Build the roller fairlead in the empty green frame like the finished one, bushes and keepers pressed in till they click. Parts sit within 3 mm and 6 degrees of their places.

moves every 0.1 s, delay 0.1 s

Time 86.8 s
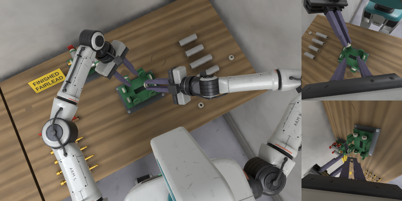C577 R490737324424561522519554418015e614677305 L476739329545587482454505412042e424688270

L509493492493487492500
L510493493494489493500
L513495494496493495500
L514499495498497497500
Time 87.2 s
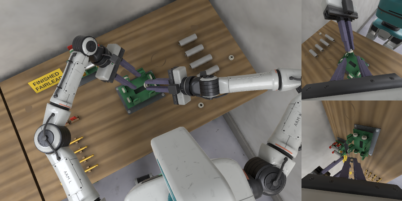C577 R490737324424561522519554418015e614677305 L481736326558580483471500404042e419691267

L509500497
L503500499
hold
L500500500
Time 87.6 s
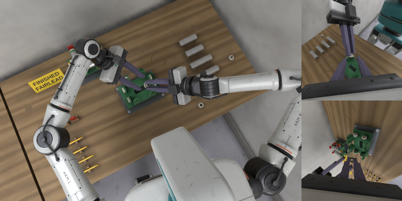C577 R490737324424561522519554418015e614677305 L484736325559579483472500404042e418692267

hold
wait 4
L504505499
L508510499
L510512498501500501500e500503500
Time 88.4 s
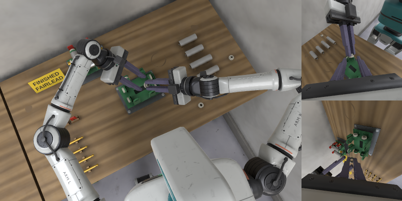C577 R490737324424561522519554418015e614677305 L486738325559579482472500404042e419693267

L509511498e499502499
L505507499e500502500
L501503500e500501500
hold
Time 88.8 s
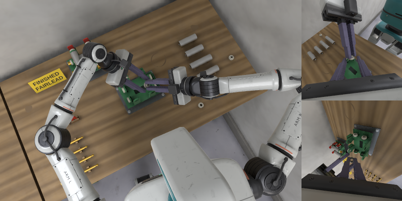C577 R490737324424561522519553418015e614677305 L488741324558579483472500404042e419694267

L500500500500500500460
L500500500500500500460
L500500500500500500460
L500500500500500500468
hold
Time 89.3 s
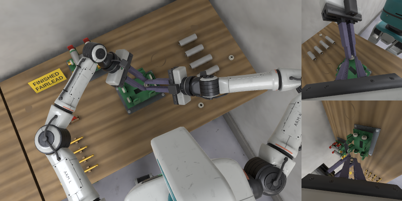C577 R490737324424561522519554418015e614677305 L488741324558579483472500404023e419694267

hold
hold
hold
R500500500500500500518
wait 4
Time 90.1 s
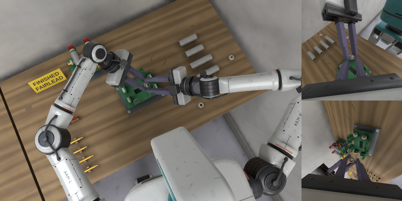C577 R490737324424561522519554418033e614677305 L488741324558579483472500404023e419694267

hold
R503497499
R509493497
R518494495500500497500 L497502501
R527499494498500493500 L493506503
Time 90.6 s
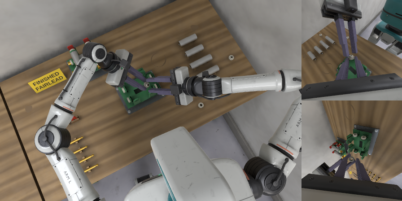C577 R493736323425562522520553418033e616676304 L488741324559579483472500404023e419694267

R533509494497500489500 L491507506502503502500
R536519494496500485500 L492506509505506504500
R538525493495500482500 L495504512507509506500
R538525493494500482500e501493496 L496504514508512507500
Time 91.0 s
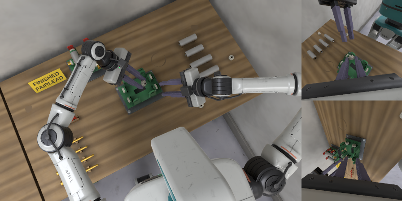C577 R509742319440578518530543415033e623673298 L485744328553583484464505407023e422693269

R539525493494500482500e500493497 L497503516509513508500
R539525493495500481500 L496503517510513508500
R539525493495500481500 L496503517511513508500
R539524493495500481500 L496504517510513508500
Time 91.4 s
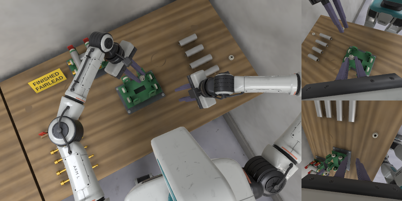C577 R527753316463592511540526412033e623671297 L483745335540591487445512417023e431690273

R539523493495500482500e497505504 L497503518510513508500
R539524493495500482500e497506505 L497502518510513508500
R537524494495500483500e493508507 L497502517510513508500
R532523495496500484500e494511508 L497502518510513507500
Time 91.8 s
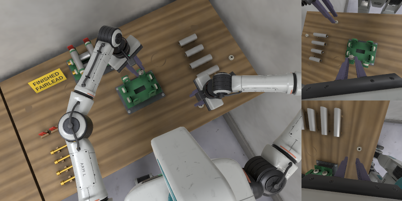C577 R543764313489599503544508411033e621674299 L482746343527596494428516432023e439687276

R524521496497500489500 L497502518510513507500
R513519498498500494500 L496502517510513508500
R504514499 L497505515509511507500
R500507499 L498509512507509505500
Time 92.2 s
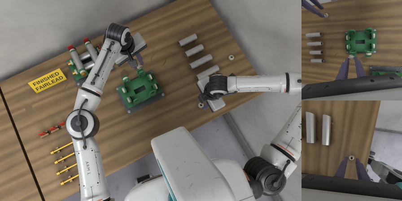C577 R550772312500600500545500411033e619677302 L480748350516599504415516450023e444686277

L500517506504506503500
L502524500e496508498
L502523496501500501500
L503514494501500500500
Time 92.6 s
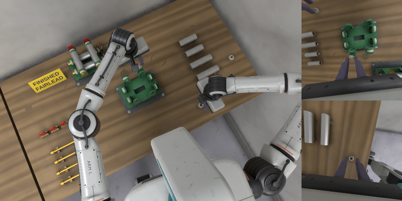C577 R550772312500600500545500411033e620678302 L481756351513599507412515455023e442689277

L503506495
R500500500
hold
L500500499
L500500499
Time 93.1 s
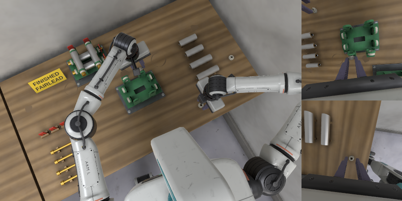C577 R550772312500600500545500411033e620678302 L482758350513599507412515455023e440690277

hold
hold
R500506500 L500501499499500500500
R499511500 L501501497
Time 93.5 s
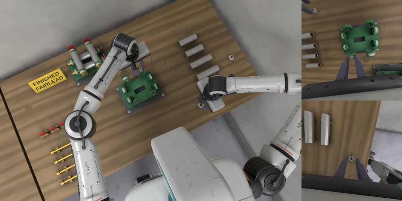C577 R550772312500600500545500411033e619678302 L481758349513599507412515455023e441690277

R499512500 L502501495499501500500
R500511500500500499468 L503500494499501499500
R500507500 L504500492498500499500
L505500490
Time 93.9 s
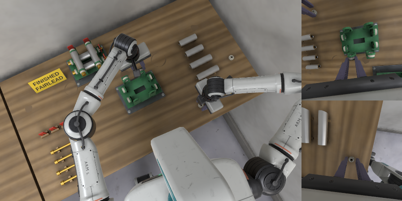C577 R550777312501600500545499411033e618680303 L482758348514599506412515455023e439690276

L506500487497501499500
L508500485496501498500
L508500484
L508500486
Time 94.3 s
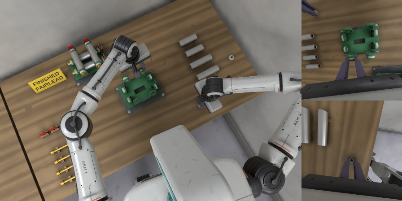C577 R550778312501600499545499411015e618680303 L482758347514599507413516454023e437690276

L506500489496502499500
L503500494497502500500
L501500498
L499500502499502500500
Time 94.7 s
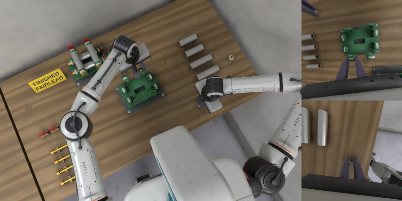C577 R550778312501600500545500411015e618680303 L482758347514599507412515454023e439690276

hold
L498500502
hold
L498500502500500501500
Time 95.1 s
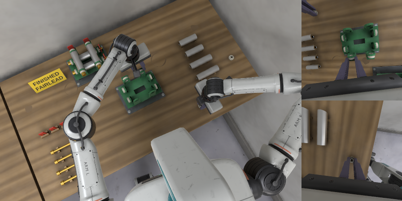C577 R550778312500600500545500411015e618680303 L482758347514599505412515455023e439690276

hold
R500500501
L500500500500500500500
hold
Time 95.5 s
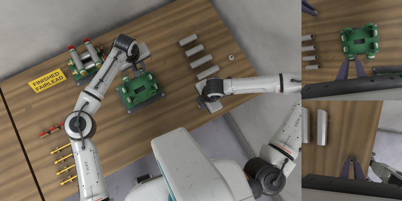C577 R550778312500600500545500411015e618680303 L482758347514599505412515455023e440690277

hold
hold
L500500501500500500513
hold
hold
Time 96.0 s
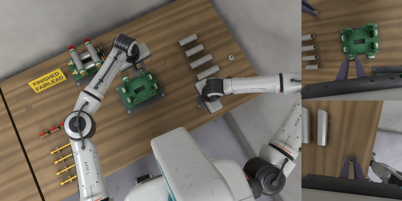C577 R550778312501600500545500411015e618680303 L482758347514599505412515454025e440690277

hold
L500500499500501500506
L498494501
L496486503
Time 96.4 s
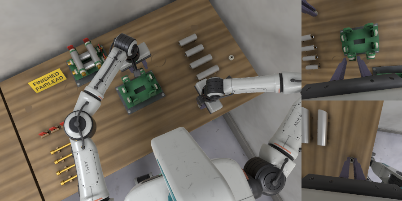C577 R550778312501600500545500411015e618680303 L482757348514599505412515455042e440690277

L495479502500498499500
L495477499500496498500
L497482494499491497500
L501490489497487495500
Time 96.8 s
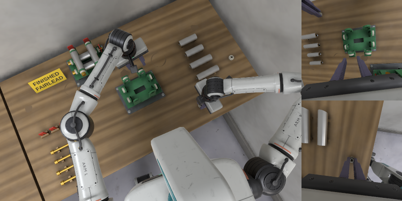C577 R550778312500600500545500411015e618680303 L480749347516598506416517449042e437686275

L502495486497484494500
L503496485497483493500e477498491
L503495484497483492500
L503495485497483493500
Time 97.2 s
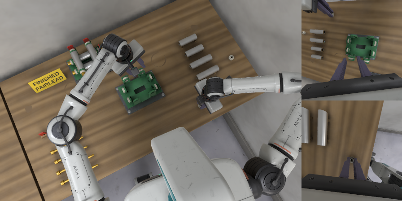C577 R550778312500600500545500411015e618680303 L481746341525597507433522429042e427686271

R499494500 L503496485496483493500
R498486500500500501500 L503496485496483493500
R491478501498500504500 L502495485497483493500
R482472501494500507500 L503495485497483492500
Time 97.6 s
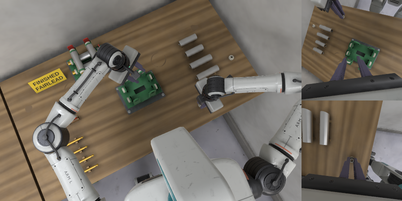C577 R548772312498600499545500411015e619678302 L482744334532594510456524413042e418687266

R472472502490500509500 L503496485497483492500e480500485
R464475503489500512500 L502496486496484493500
R461476503488500514500e491500506 L502495486496484493500
R461476502488500515500e490501507 L502495486497483493500
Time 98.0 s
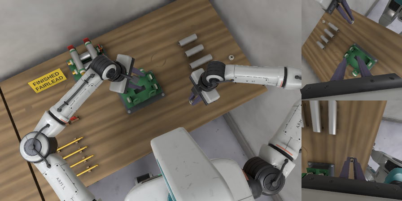C577 R534760313481597483546493411015e616678304 L484742328540591515482523404042e410687260

R461476502488500514500 L502495486497483493500
R461476503488500514500 L502496486497483493500
R462476503488500514500 L502496486496483493500
R462476503488501515500 L502495486496483493500
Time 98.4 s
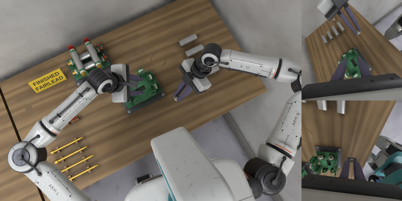C577 R517750314462586466548487413015e611680308 L484740322544587522510519402042e403687253

R462475503488501515500 L502494486497483492500
R463475503488500514500 L501495486497483492500
R466477502489500512500e480508509 L501496486497483493500
R469481502491500511500 L501496487497483493500
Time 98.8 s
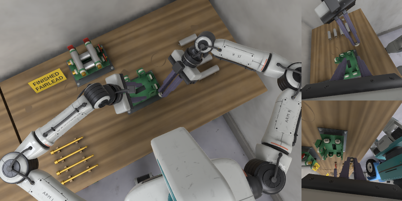C577 R501739316446569452551481416015e603685312 L485738316547583530537513408042e397687246

R476491499494501508500 L502495486496483493500
R484500495497501504500 L501495486496483493500
R492503495 L502496488497485494500e494496489
R497502498500500501500 L503497492498488495500e496494492
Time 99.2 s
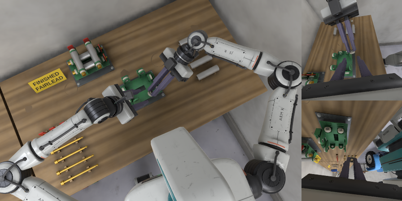C577 R493737315441562449552480417015e599688313 L485736310546580538560504420042e394686240

L506498498498492496500
L509499504499496498500
L507499506
L503500503500500500500
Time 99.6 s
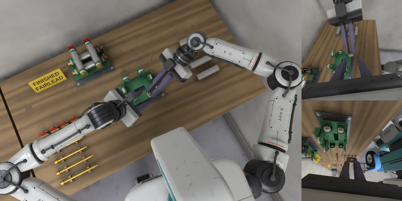C577 R493737315440561448552481417015e599689313 L488735310546579541566500425042e395684241

hold
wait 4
L499500500
hold
hold
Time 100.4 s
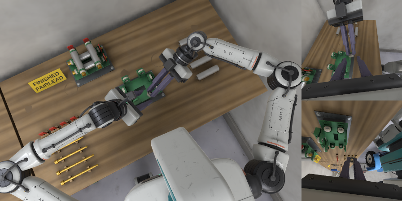C577 R493737315440561449552481417015e599689313 L488736311546579541566500425042e395684241

L503505502
L506510505
L508512507499500501500
L507511506499501501500
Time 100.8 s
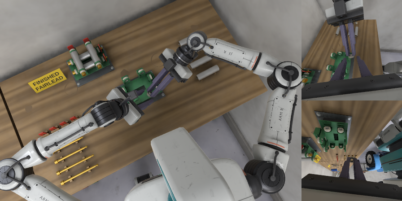C577 R493737315440561449552481417015e599689313 L490739312546579540566500425042e396686244

L504507503
L501502501
hold
L500500500500500500460
L500500500500500500460
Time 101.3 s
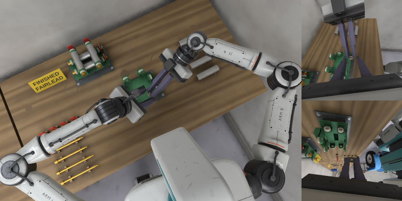C577 R493737315440561449552481417015e599689313 L492741313546580539565500424042e397686246

L500500500500500500460
L500500500500500500460
hold
hold
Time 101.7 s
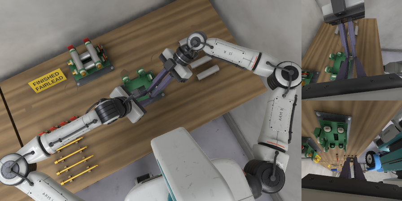C577 R493737315440561448552481417015e599689313 L492741313546580539565500424023e397686246

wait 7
R500500500500500500518
hold
hold
hold
hold
hold
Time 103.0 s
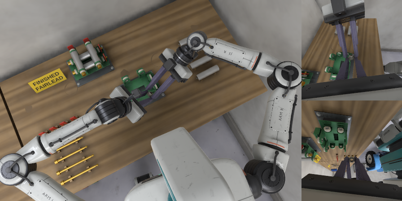C577 R493737315440561448552481417033e599689313 L492741313546580539565500424023e397686246

R503497502
R507493506
R518493513502499498500 L498502498500499500500
R531498521505498496500 L494506495
R541506525507497494500e512490495 L492507494498496500500
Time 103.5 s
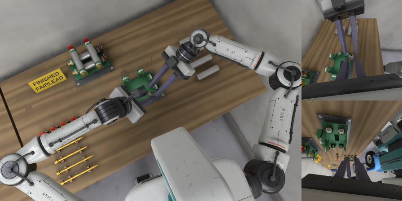C577 R499735319442564449552482417033e602687312 L491741313546580540566500425023e396687245

R546514526509495492500 L494506495496492501500
R549518526511495491500 L496504497494489502500
R549520527511495491500 L497503498492486502500
R549520527511495491500 L497502498491484502500
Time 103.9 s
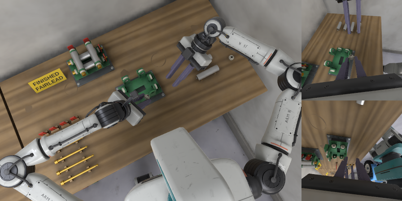C577 R519741330453577456556487418033e607685310 L488744311539583540575496434023e398685246

R549519527511495491500 L496502499491484502500
R549518527511495491500e510496495 L497502498491484501500
R549519527511495490500e509496495 L497502497491484501500
R548518527511495490500e508496495 L497502497492484502500
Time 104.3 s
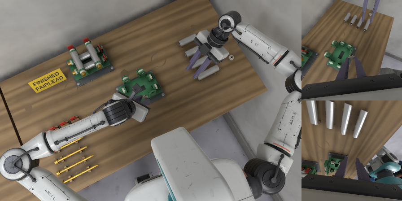C577 R541749342467588466561493421033e612684307 L487744310528589536589490455023e402682251

R549518528511495491500 L497502497492484502500
R548518528511495491500 L497502497491484502500
R548518527511495491500 L498502497491484502500e512491511
R548518527511495491500 L498502497491484502500
